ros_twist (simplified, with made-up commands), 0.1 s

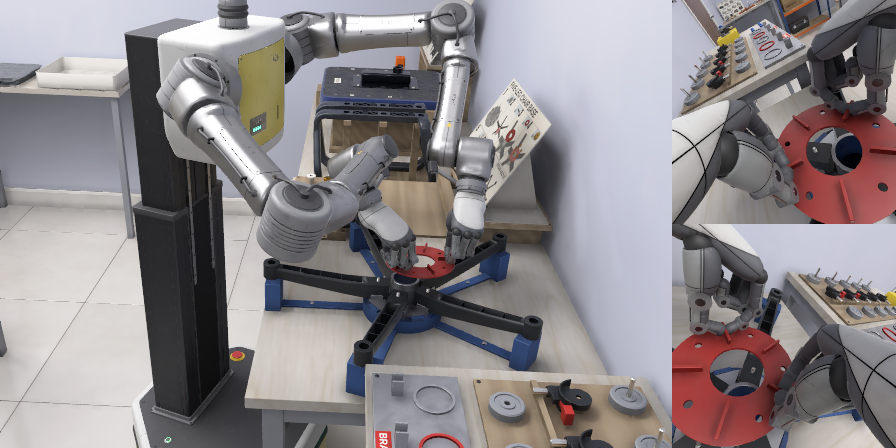R 497 -120 909, 10 15 -98, 87 -49 1, 0, tips 19 44 122, 20 58 123, 7 49 67, -11 46 60. L 587 -49 910, -16 -6 -98, -35 94 0, 0, tips 18 -43 122, 20 -57 123, 7 -49 68, -11 -47 60. Base. Camera 778 -1290 1620, -30 84 -46, 93 36 4

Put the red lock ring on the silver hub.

right_twist: {linear: {x: -0.068, y: -0.028, z: -0.073}, angular: {x: -0.01, y: -0.02, z: -0.11}}
right_gripper: {position: 0.000}
right_thumb: {thumb_x: 0.000, thumb_y: 0.000, thumb_z: 0.000}
right_index: {index_x: 0.000, index_y: 0.000, index_z: 0.000}
right_middle: {middle_x: 0.000, middle_y: 0.000, middle_z: 0.000}
right_ring: {ring_x: 0.000, ring_y: 0.000, ring_z: 0.000}
left_twist: {linear: {x: -0.069, y: -0.035, z: -0.069}, angular: {x: 0.02, y: -0.03, z: -0.07}}
left_gripper: {position: 0.000}
left_thumb: {thumb_x: 0.000, thumb_y: 0.000, thumb_z: 0.000}
left_index: {index_x: 0.000, index_y: 0.000, index_z: 0.000}
left_middle: {middle_x: 0.000, middle_y: 0.000, middle_z: 0.000}
left_ring: {ring_x: 0.000, ring_y: 0.000, ring_z: 0.000}
cmd_vel: {linear: {x: 0.000, y: 0.000}, angular: {z: 0.00}}
